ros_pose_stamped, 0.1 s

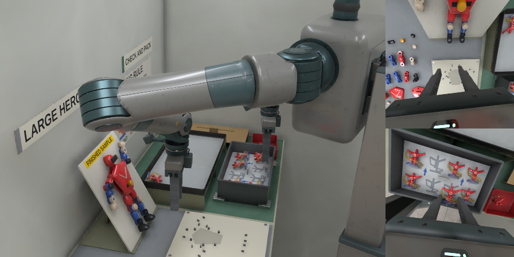R 345 -251 111, 0 0 -100, 47 -88 0, 48. L 394 258 151, 0 0 -100, 47 -89 0, 54. Base. Camera -278 1175 907, 51 -75 -41, -82 -57 2
right_pose: {position: {x: 0.3453, y: -0.2513, z: 0.1115}, orientation: {x: -0.971, y: -0.241, z: 0.001, w: 0.000}}
right_gripper: {position: 0.0481}
left_pose: {position: {x: 0.3939, y: 0.2585, z: 0.1512}, orientation: {x: -0.971, y: -0.240, z: 0.000, w: 0.000}}
left_gripper: {position: 0.0540}
base: {forward: 0.0000, left: 0.0000, turn_left: 0.000}

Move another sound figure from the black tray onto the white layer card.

right_pose: {position: {x: 0.3455, y: -0.2507, z: 0.1012}, orientation: {x: -0.970, y: -0.241, z: 0.002, w: 0.000}}
right_gripper: {position: 0.0441}
left_pose: {position: {x: 0.3935, y: 0.2582, z: 0.1515}, orientation: {x: -0.971, y: -0.240, z: 0.000, w: 0.000}}
